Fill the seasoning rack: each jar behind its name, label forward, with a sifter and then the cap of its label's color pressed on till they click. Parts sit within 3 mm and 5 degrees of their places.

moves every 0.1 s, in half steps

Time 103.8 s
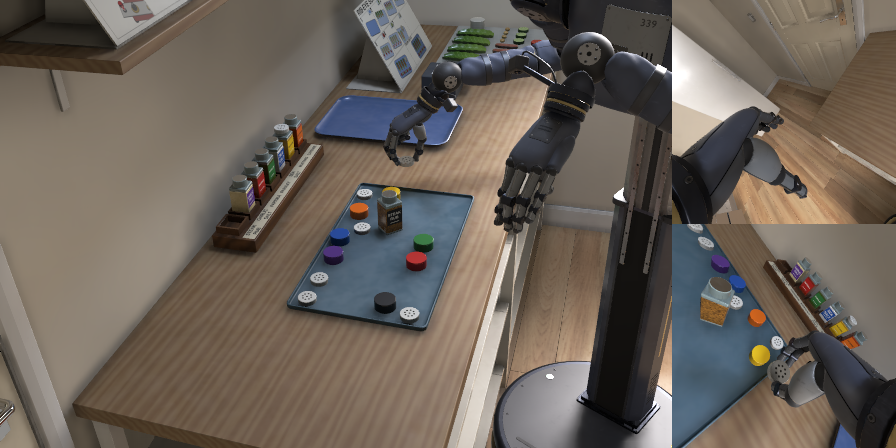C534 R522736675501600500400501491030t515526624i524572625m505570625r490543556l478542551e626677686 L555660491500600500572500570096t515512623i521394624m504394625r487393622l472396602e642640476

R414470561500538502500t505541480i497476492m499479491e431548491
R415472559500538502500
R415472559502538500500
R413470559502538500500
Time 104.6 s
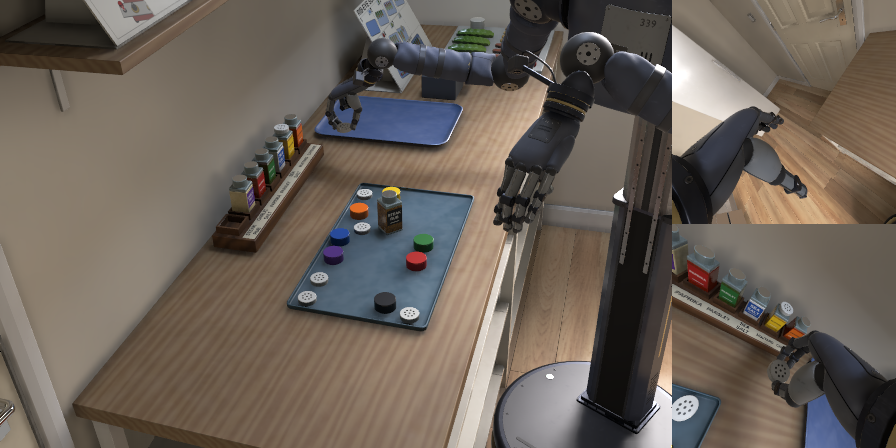C534 R485723701500600499412501547029t515527623i525572625m504569624r490543556l478542551e588688685 L555660491500600500572500570096t515512623i521394624m504394625r487393622l472396602e642640476

R413472559502538502500
R413476559502538500500
R414482561502536500500
R415492559502530500500t505540481i496474492m502481492
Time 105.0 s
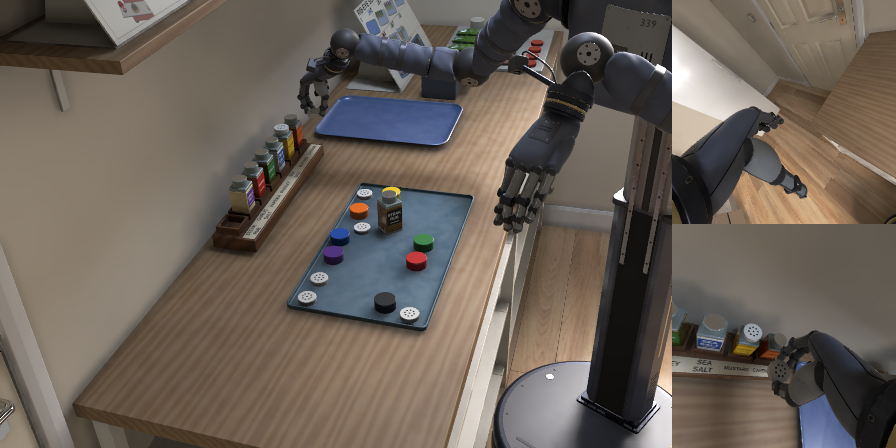C534 R466718715500600499428501570029t515527623i525572625m504569624r490543556l478542551e565684684 L555660491500600500572500570096t515512623i521394624m504394625r487393622l472396602e642640476

R421502554502522500500
R433508545502512502500
R448510536
R466510525
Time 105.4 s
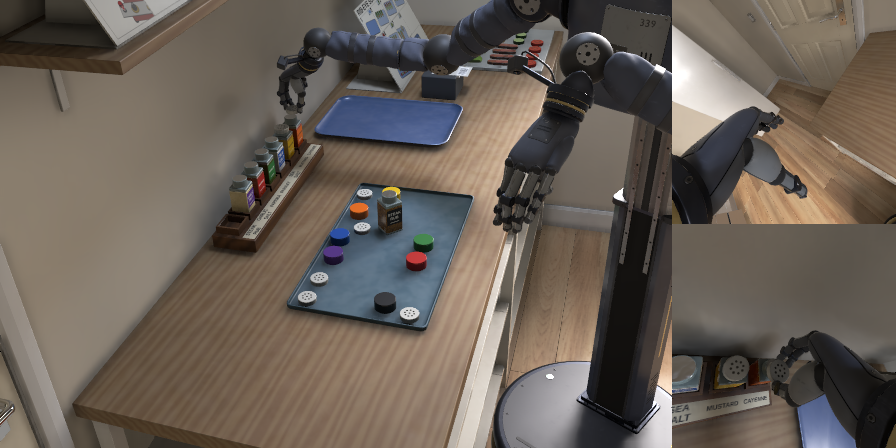C534 R453720724500600499434501575029t515527624i525572625m506570625r490543556l478542551e547674683 L555660491500600500572500570096t515512623i521394624m504394625r487393622l472396602e642640476

R480508514
R491506506
Rt505534486i496478493m500484494l500500499
Rt504528489i496481494m500487495
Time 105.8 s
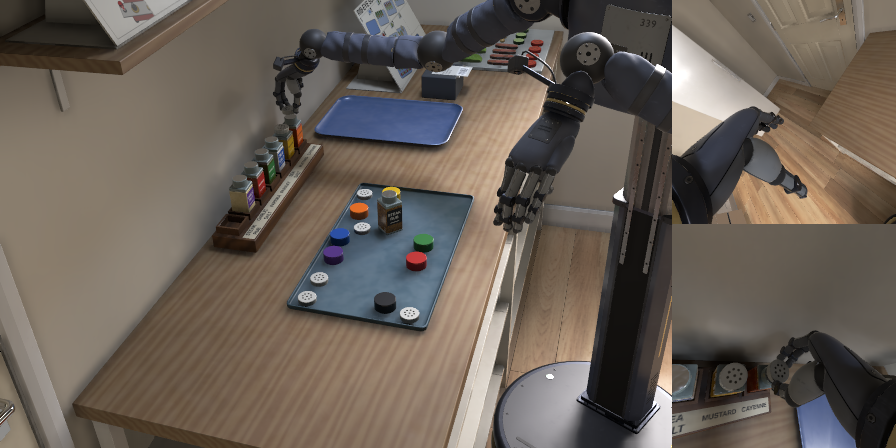C534 R451721725500600500434500575030t516526624i525572625m506570625r490543556l478542551e544672682 L555660491500600500572500570096t515512623i521394624m504394625r487393622l472396602e642640476

hold
R500502500
R502510502
R502516502
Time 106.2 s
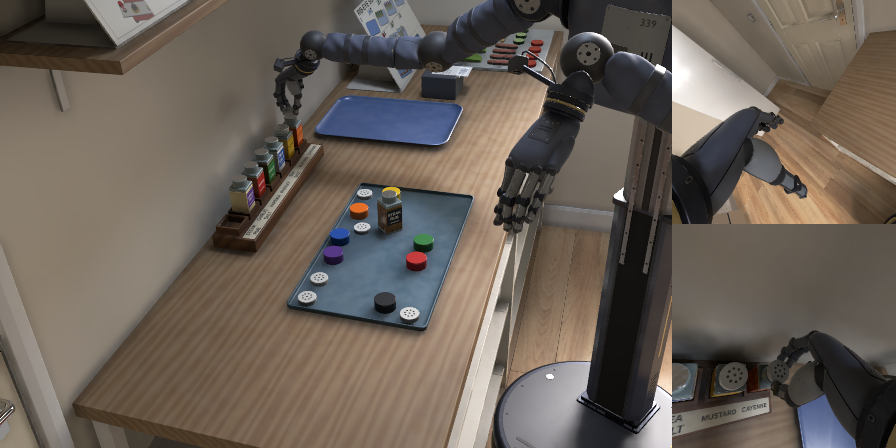C534 R451722725500600500434500575030t516526623i524572625m506569624r490543556l478542550e544672682 L555660491500600500572500570096t515512623i521394624m504394625r487393622l472396602e642640476

R502518502
R500516500
R500516500
R500516500
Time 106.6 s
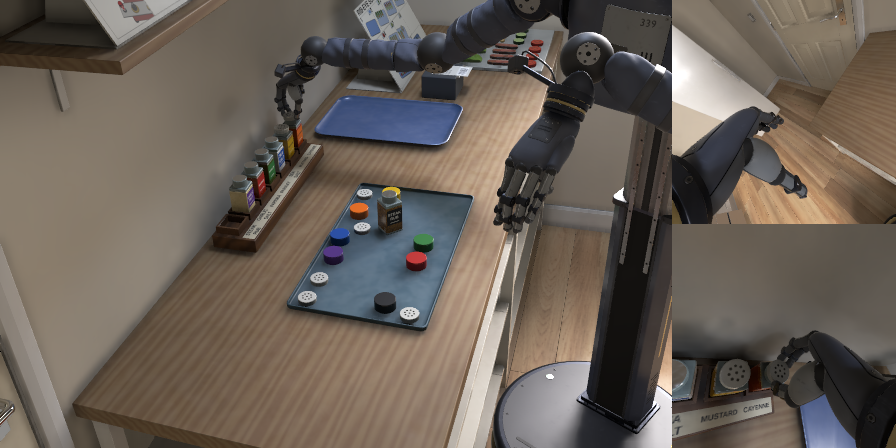C534 R451726726500600500434500575030t516526623i524572625m506569624r490543556l478542550e544672681 L555660491500600500572500570096t515512623i521394624m504394625r487393622l472396602e642640476

R500520500
R500520500
R504524499t503534487i497480494m500486495
R502528500t503538484i497478493m500484494
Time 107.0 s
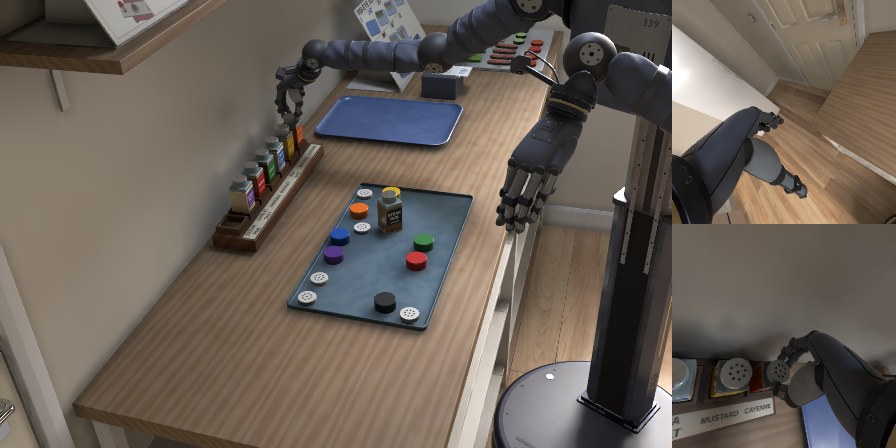C534 R451727725499600501434499575030t516525623i524572625m505569624r490543556l478542550e543672681 L556660491500600500572500570096t515512623i521394624m504394625r487393622l472396602e642640476

Rt504542481i497475492m500482493
hold
hold
R502532500
R502536500
